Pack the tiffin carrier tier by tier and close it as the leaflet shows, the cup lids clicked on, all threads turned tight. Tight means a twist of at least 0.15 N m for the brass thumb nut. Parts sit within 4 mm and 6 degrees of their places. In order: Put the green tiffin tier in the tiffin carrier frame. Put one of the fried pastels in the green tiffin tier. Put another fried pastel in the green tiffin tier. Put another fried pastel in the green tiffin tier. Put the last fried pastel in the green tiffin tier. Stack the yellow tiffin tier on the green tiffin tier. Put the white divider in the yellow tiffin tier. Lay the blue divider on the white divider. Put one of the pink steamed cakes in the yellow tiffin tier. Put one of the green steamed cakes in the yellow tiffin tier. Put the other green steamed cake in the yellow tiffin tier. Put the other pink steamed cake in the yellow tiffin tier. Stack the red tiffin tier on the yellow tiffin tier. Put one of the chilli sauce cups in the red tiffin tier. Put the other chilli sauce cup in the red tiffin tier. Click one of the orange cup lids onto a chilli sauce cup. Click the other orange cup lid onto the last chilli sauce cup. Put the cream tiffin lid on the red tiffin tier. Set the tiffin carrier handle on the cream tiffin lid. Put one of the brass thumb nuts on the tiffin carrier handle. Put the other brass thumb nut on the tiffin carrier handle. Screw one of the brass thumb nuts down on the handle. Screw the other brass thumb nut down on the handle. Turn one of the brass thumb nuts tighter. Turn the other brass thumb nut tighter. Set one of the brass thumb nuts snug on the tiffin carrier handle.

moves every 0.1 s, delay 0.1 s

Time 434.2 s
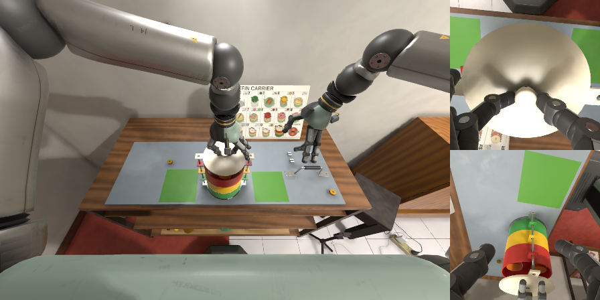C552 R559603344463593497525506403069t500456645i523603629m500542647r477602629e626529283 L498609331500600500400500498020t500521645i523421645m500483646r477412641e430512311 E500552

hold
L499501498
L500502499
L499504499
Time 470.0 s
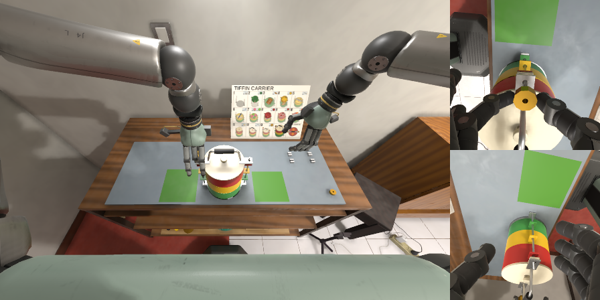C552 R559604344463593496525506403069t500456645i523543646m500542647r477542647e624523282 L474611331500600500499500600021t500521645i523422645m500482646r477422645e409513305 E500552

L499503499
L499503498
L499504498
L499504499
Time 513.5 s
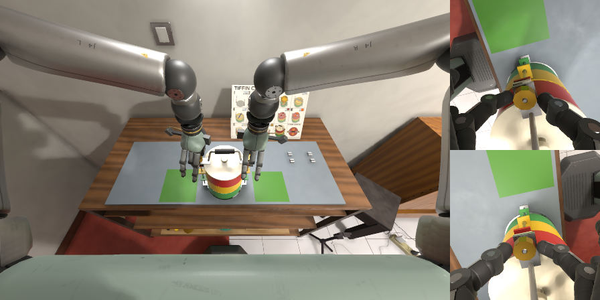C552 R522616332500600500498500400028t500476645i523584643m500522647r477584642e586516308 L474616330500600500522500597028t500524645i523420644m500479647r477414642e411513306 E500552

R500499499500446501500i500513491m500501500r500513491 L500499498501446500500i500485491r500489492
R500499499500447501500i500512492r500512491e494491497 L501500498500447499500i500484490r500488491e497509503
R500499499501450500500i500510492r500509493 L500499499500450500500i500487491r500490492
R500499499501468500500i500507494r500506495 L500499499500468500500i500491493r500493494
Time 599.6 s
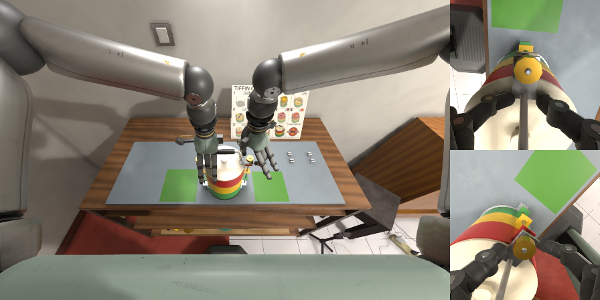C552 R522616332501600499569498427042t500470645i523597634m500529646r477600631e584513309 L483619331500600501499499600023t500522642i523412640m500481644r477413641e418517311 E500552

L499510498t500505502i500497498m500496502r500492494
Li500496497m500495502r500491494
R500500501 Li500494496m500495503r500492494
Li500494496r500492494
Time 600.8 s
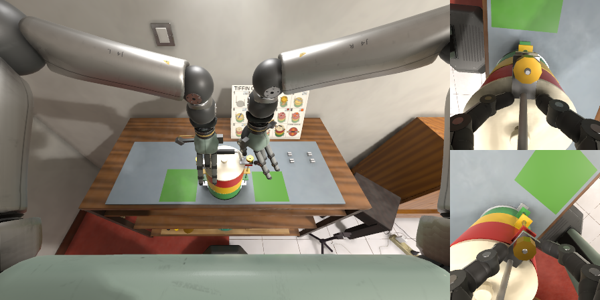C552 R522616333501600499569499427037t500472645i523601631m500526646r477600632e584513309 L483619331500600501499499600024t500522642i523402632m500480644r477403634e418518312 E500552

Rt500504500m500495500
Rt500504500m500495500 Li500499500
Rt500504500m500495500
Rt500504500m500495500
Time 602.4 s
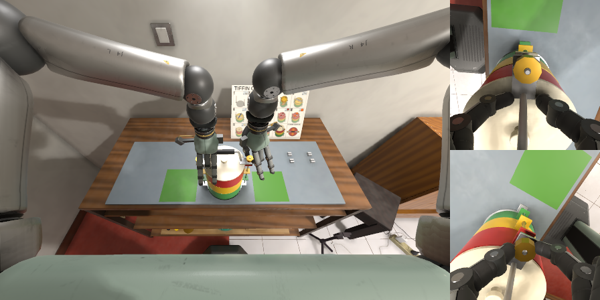C552 R522617333501600498554498416019t500481644i523589640m500517646r477586642e584514309 L483619331500600501499499600024t500521642i523400631m500480644r477404635e418517311 E500552

R499499500500509500500e500499500
R499499500500509500500
R499499500501509500500
R499499500501510500500
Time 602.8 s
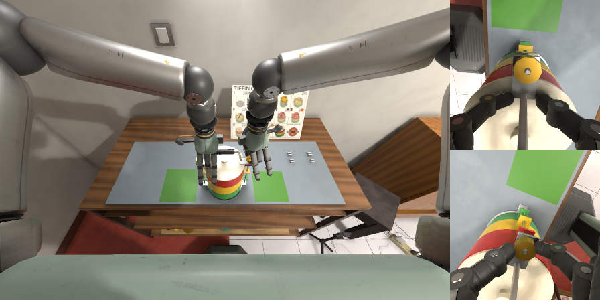C552 R522617333501600498542498409019t500481644i523588641m500517646r477585643e584515309 L483619331500600501499499600024t500522642i523400631m500480644r477404635e418518311 E500552

R500499501500509500500
R500499501500506500500
R500499500500504500500
R500500500500500500500
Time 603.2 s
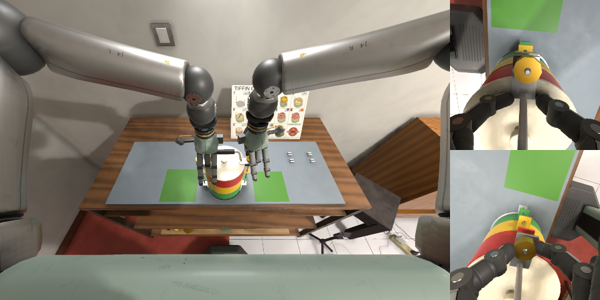C552 R522617333501600498533498406019t500481644i523588641m500517646r477585643e585515309 L483619331500600502498499600024t500522642i523400631m500480644r477404635e418518312 E500552

hold
hold
hold
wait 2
R500500500500504500500
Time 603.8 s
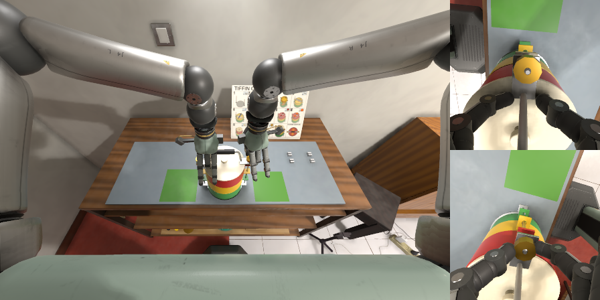C552 R522617333501600498534498406019t500481644i523588641m500517646r477585643e585515310 L483619331501600501499499600024t500522642i523400631m500480644r477404635e418518312 E500552

R500500500500506500500
R500500500500505500500
hold
hold
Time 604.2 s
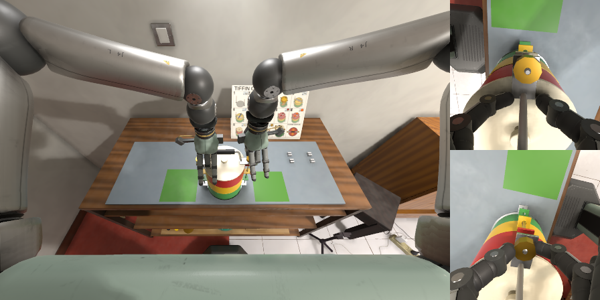C552 R522617333501600498529498404019t500481644i523588641m500517646r477585643e585516310 L483619331501600501499499600024t500522642i523400631m500480644r477404635e418518312 E500552

R499500500500504500500
R499500500500506500500
hold
R500500500500502500500
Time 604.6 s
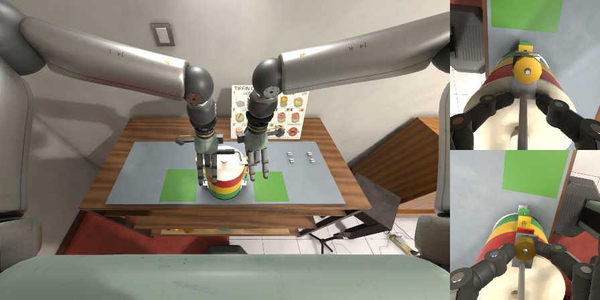C552 R522617333500600498524498403019t500481644i523588641m500517646r477585643e585516310 L483619331500600501499499600024t500522642i523400631m500480644r477404635e418518312 E500552

hold
hold
R500499500500504500500
R500499500500506500500
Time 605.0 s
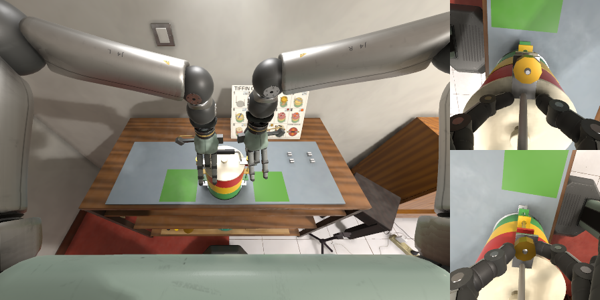C552 R522617333501600498523498403019t500481644i523588641m500517646r477585643e585516310 L483619331501600501499499600024t500522642i523400631m500480644r477404635e418518312 E500552

R500500500500505500500
hold
hold
R500500500501497500500
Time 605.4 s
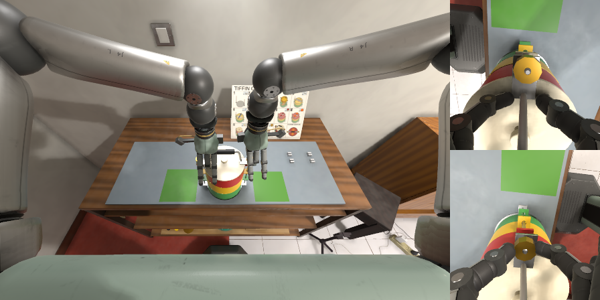C552 R522617333500600498518498402019t500481644i523588641m500517646r477585643e585516310 L483619331500600501499499600024t500522642i523400631m500480644r477404635e418518312 E500552

R500500500501493500500
R500500500500491500500
R500500500500491500500
R500499500500491500500
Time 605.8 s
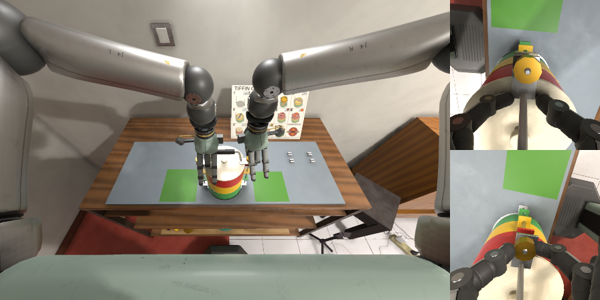C552 R522617333501600498529498404019t500481644i523588641m500517646r477585643e585516310 L483619331501600502499499600024t500522642i523400631m500480644r477404635e418518312 E500552

R500499500500491500500t500520492m500467483r500503498
R499500500500491501500t500514495i500499500m500475489
R499500500500491501500t500517494m500471486
R500500500500491500500t500520492i500499500m500467483
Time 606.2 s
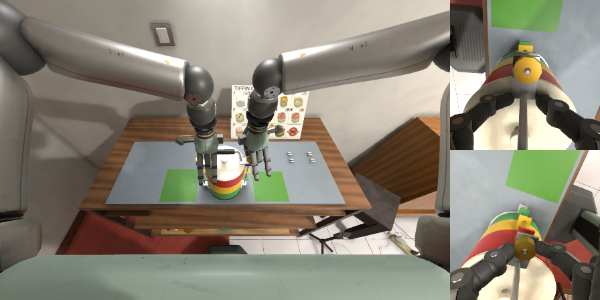C552 R522617333500600498541498409020t500480644i523587641m500517646r477585643e585516310 L483619331501600501498499600024t500522642i523400631m500480644r477404635e418518312 E500552

R500500500500490500500t500523490i500496502m500464480r500504497
R500500500500490500500t500526488i500495503m500461477
R500500500500491500500t500520491i500494503m500468483r500504498e497496499
R500500500500491500500t500514495i500495503m500476489r500503498
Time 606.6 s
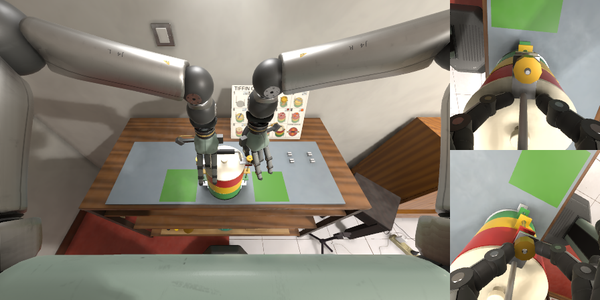C552 R522617333501600498554498416019t500480644i523583643m500517646r477584643e585515309 L483619331501600501498499600024t500522642i523400631m500480644r477404635e418518312 E500552

R500500500500490500500t500510496i500497501m500481492
R500500500500491500500r500502499
R500500500500491501500t500511496r500499500
R500500500500491501500i500499500
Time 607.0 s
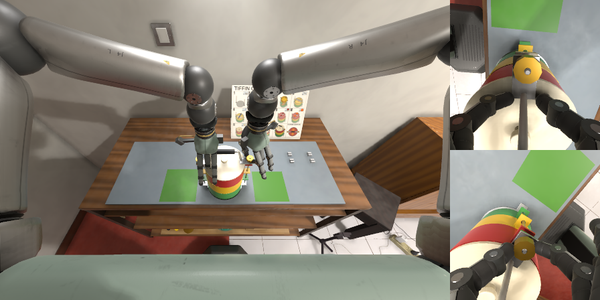C552 R522617333501600498565498424020t500480644i523579645m500517646r477587641e584514309 L483619331501600502498498600024t500522642i523400631m500480644r477404635e418518312 E500552

R500500500500491500500
R500500500500491500500r500497502
R500500500500491500500r500496502
R500500500500491500500
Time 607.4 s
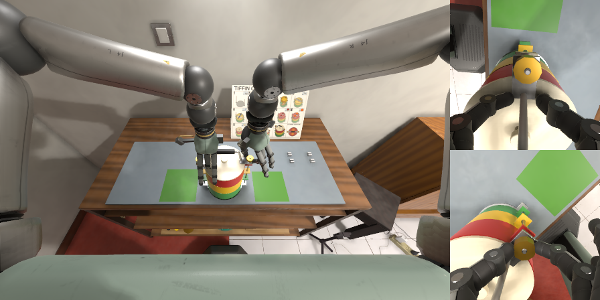C552 R522617333500600498575498434020t500480644i523578645m500517646r477584643e584513309 L483619331501600502498498600024t500522642i523400631m500480644r477404635e418518312 E500552

R500500500500490500500
R500500500500490500500
R500500500500491500500r500498501
hold
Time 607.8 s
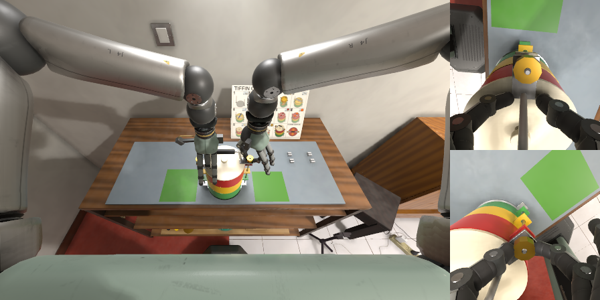C552 R522617333501600498584498445020t500480644i523578645m500517646r477581644e584512309 L483619331501600502498498600024t500522642i523400631m500480644r477404635e418518312 E500552

hold
R500500500500505500500
R500500500500511500500
R500500500500514500500
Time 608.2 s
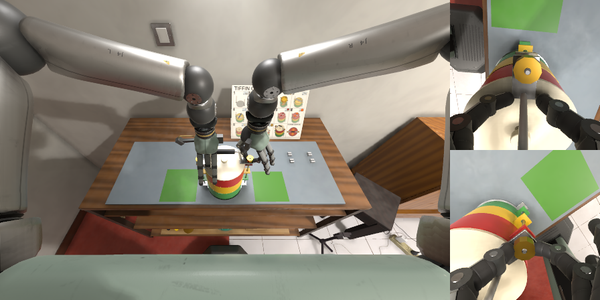C552 R522617333501600498582498443020t500480644i523578645m500517646r477579645e584512309 L483619331501600502498498600024t500522642i523400631m500480644r477404635e418518312 E500552

R500500500500514500500e500500500
R500500500500514500500
R499500500500514499500
R500500500500514499500
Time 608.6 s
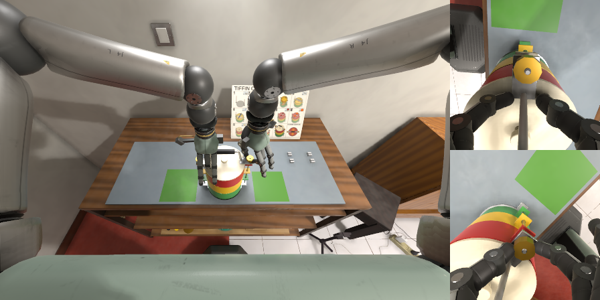C552 R522617333500600498568498427020t500480644i523578645m500517646r477579645e584513309 L483619331501600502498498600024t500522642i523400631m500480644r477404635e418518312 E500552

R500500500500514500500
R500500500500514500500
R500500500500513500500
R499500500500513500500
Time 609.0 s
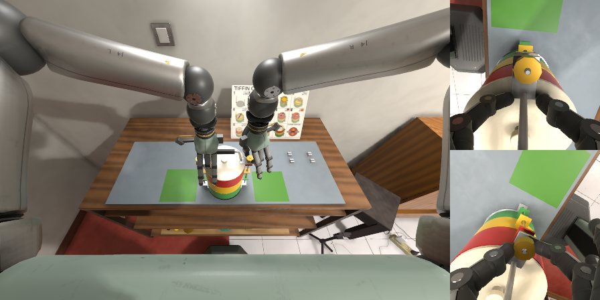C552 R522617333500600498551498414020t500480644i523578645m500517646r477579645e585514309 L483619331501600502498498600024t500522642i523400631m500480644r477404635e418518312 E500552

R499500500500514499500t500513495m500479491
R500500500500514499500t500512496m500481492r500499500
R500500500500514500500
R500500500500514500500r500499500
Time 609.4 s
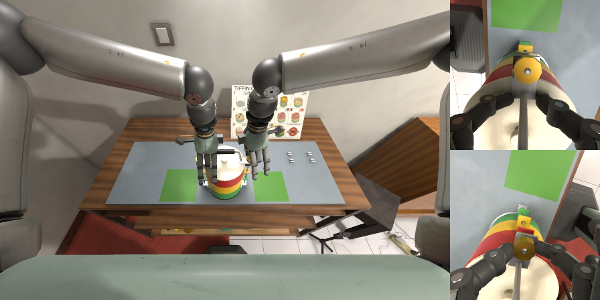C552 R522617333501600498533498406020t500480644i523578645m500517646r477578645e585516310 L483619331501600502499498600024t500522642i523400631m500480644r477404635e418518312 E500552

R500500500500513499500
R500500500500513499500
R500500500500514500500
R500500500500514500500e500500500
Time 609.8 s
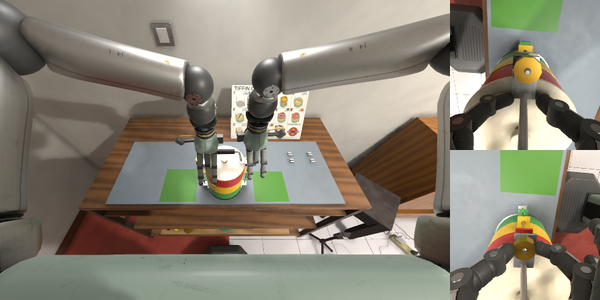C552 R522617333501600498513498401020t500480644i523578645m500517646r477578645e586517310 L483619331501600502499498600024t500522642i523400631m500480644r477404635e418518312 E500552

R500500500500514500500
R499500500500514499500
R500500500500514499500
R500500501500514500500
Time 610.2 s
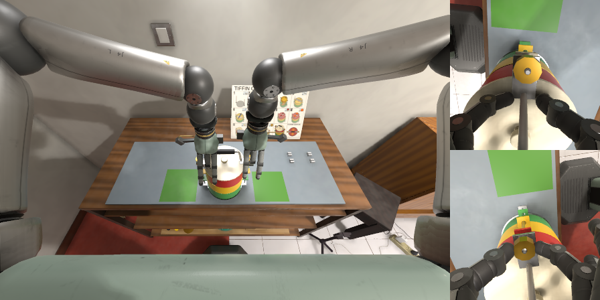C552 R522617333501600498492498400020t500480644i523578645m500517646r477578645e586517310 L483619331501600502499498600024t500522642i523400631m500480644r477404635e418518312 E500552

R500500500500513500500
R500500500500514500500t500513495m500479491
R500500500500514499500t500516494m500475489
R500500500500514499500t500511496i500499500m500481492r500499500
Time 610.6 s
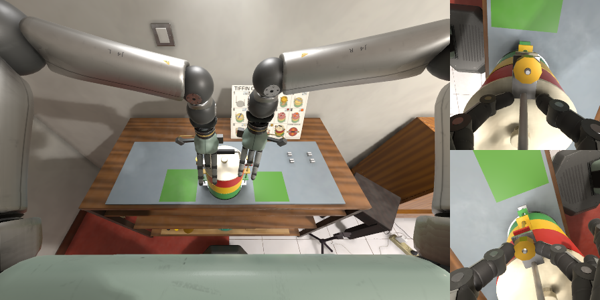C552 R522617333500600498471498404020t500480644i523578645m500518646r477578645e587519310 L483619331501600502498498600024t500522642i523400631m500480644r477404635e418518312 E500552

R500500500500513500500t500513495m500479491
R500500500500513500500t500511496m500480492
R500500500500514499500i500501500m500481492
R500500500500514499500r500501500
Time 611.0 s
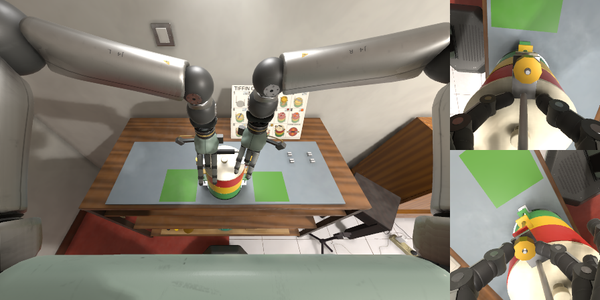C552 R522617333500600498452498412020t500480644i523576645m500518646r477577645e587520311 L483619331500600502498498600024t500522642i523400631m500480644r477404635e418518312 E500552

R500500500500514500500e500500500
R500500500500514500500
R500500500500513500500
R500500500500508500500
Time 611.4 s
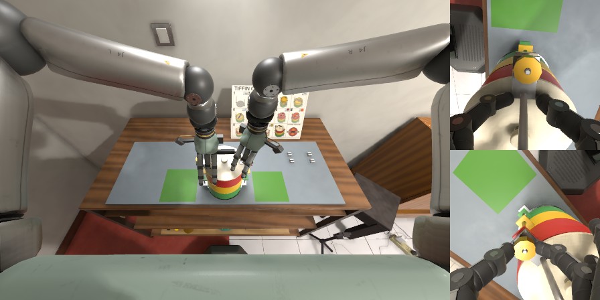C552 R522617333500600498435499424020t500480644i523578645m500518646r477578645e587520311 L483620331501600502498498600024t500522642i523400631m500480644r477404635e418518312 E500552

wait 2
Rt500510497m500484494
Rt500503499m500494498
Rt500499500m500501500
hold
Rt500499500
Rt500499500m500500499
Rt500497500m500502500
Rt500496500m500503500
Rt500497500m500503500
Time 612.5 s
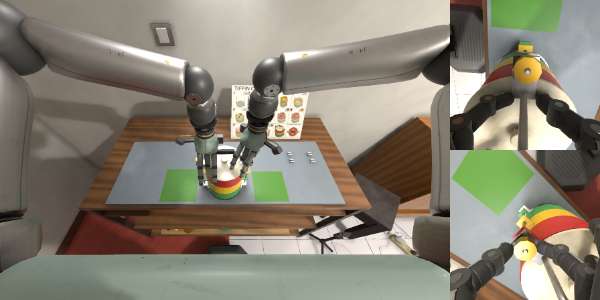C552 R522617333500600498432499427027t500476644i523578645m500521646r477578645e587521311 L483620331501600502498498600024t500522642i523400631m500480644r477404635e418518312 E500552

Ri500508496m500503500r500508496
Ri500515491r500514492
R500499500500497500500i500516490r500514492
R500499500500493500500t500499500i500516490r500513491
R499500500501483500500i500512492r500511492
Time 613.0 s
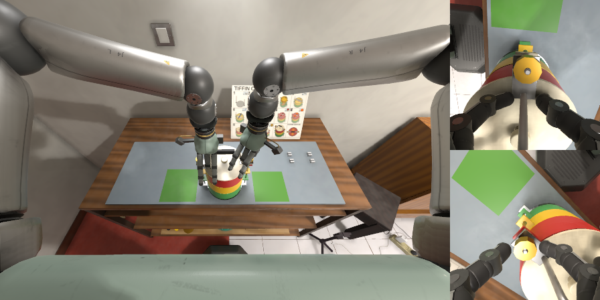C552 R522617333500600498433499426032t500475644i523590638m500524646r477589639e587521311 L483620331501600502498498600024t500522642i523400631m500480644r477404635e418518312 E500552

R499500500501473500500r500509493
R500500500501460500500i500503497e496492498
R500500499500450501500r500504497
R500499499500445501500i500502498
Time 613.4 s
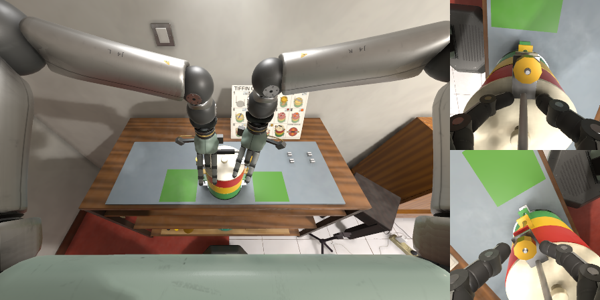C552 R522617333501600499467500406033t500474644i523601631m500524646r477600631e586519310 L483619331500600502498498600024t500522642i523400631m500480644r477404635e418518311 E500552

R500499500501444501500i500502498e497490497
R500500499501444501500
R500500499500448501500
R500500499500468501500
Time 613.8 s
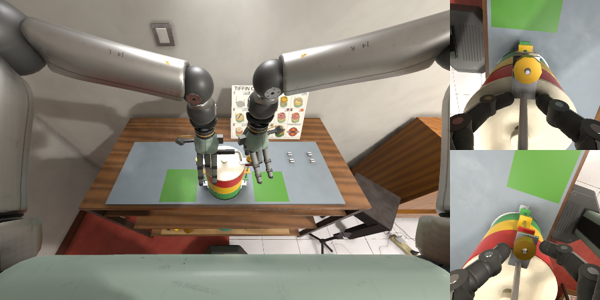C552 R522617333500600500548500412033t500474644i523598633m500524646r477603629e585515309 L483620331501600502498498600024t500522642i523400631m500480644r477404635e418518312 E500552

R500500500500489500500i500503498
hold
Ri500504496
Rt500501500i500503497m500499500
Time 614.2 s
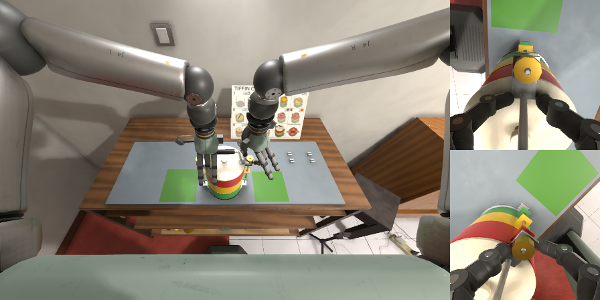C552 R522617332500600500571500429033t500474644i523599632m500524646r477603629e585514309 L483620331500600502498498600024t500522642i523400631m500480644r477404635e418518312 E500552

Rt500504500m500496500
hold
Rm500496500
Rt500499500m500496500
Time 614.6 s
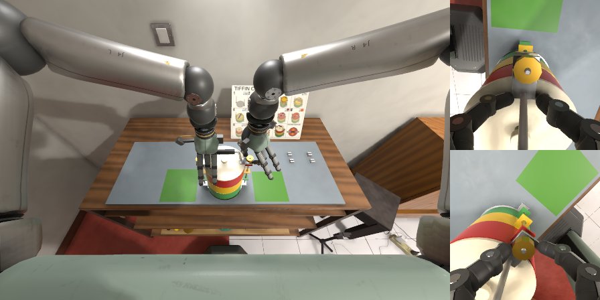C552 R522617333500600500571500429028t500476644i523602629m500522646r477603629e585514309 L483620331501600502498498600024t500522642i523400631m500480644r477404635e418518312 E500552

Rm500496500
Rm500496500
Rt500505499m500493498r500499501
Rt500516495i500495504m500478490r500496504
Rt500526489i500494505m500465480r500494505
Rt500527488i500494505m500463478r500493505
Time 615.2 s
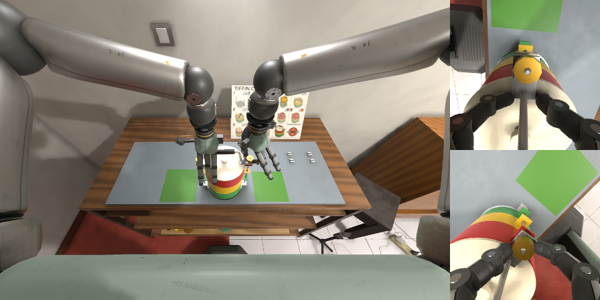C552 R522617332500600500571500429021t500478644i523600631m500517646r477601631e585514309 L483620331500600502498498600024t500522642i523400631m500480644r477404635e418518312 E500552

R499499500500503500500t500527488i500494505m500462478r500492506
R499499500500507500500t500526488i500493505r500495504
R500499500500509500500i500493505e500499499
R500499500500509500500i500493504r500499500
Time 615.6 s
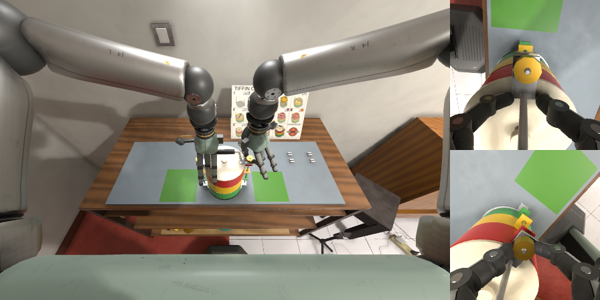C552 R522617332500600500566500424020t500479644i523592637m500516645r477589640e585514309 L483620331500600502498498600024t500522642i523400631m500480644r477404635e418518311 E500552

R499499500501509500500i500493504
R499499500501509500500i500493504
R500499500500509500500i500493504r500495503
R500499500500509500500i500493504r500494504
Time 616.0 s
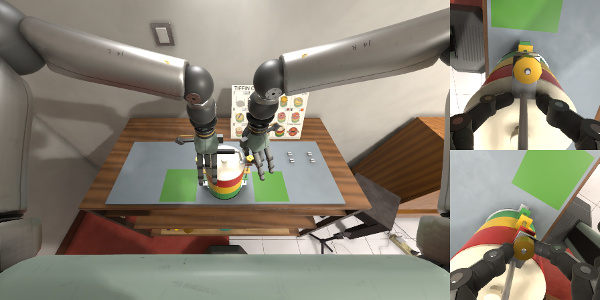C552 R522617332500600501555500416019t500479644i523584642m500516645r477588640e585514309 L483619331500600502498498600024t500522642i523400631m500480644r477404635e418517311 E500552

R500499500500509500500
R500499500500509500500
R500499500500509500500r500501499
R499499500500509500500
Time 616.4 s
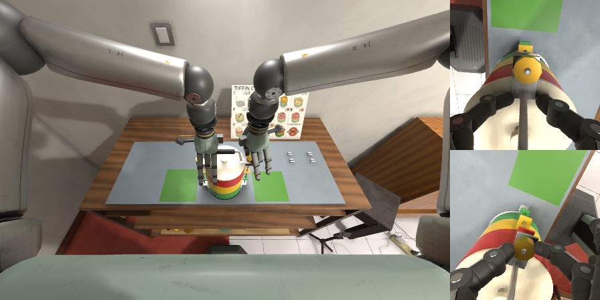C552 R522617332500600500543500410019t500479644i523579645m500516646r477582644e585515309 L483619331501600502498498600024t500522642i523400631m500480644r477404635e418517311 E500552

R499499500500509500500
R500499500500509500500r500498501
R500499500500509500500
R500499500500509500500
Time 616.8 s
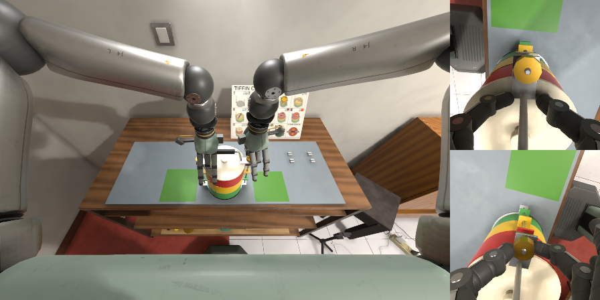C552 R522617332500600500531500405019t500479644i523579645m500516646r477583643e586516309 L483619331501600502498498600024t500522642i523400631m500480644r477404635e418517311 E500552

R500499500500509500500
R500499500500508500500
R499499500500509500500
R500499500500509500500
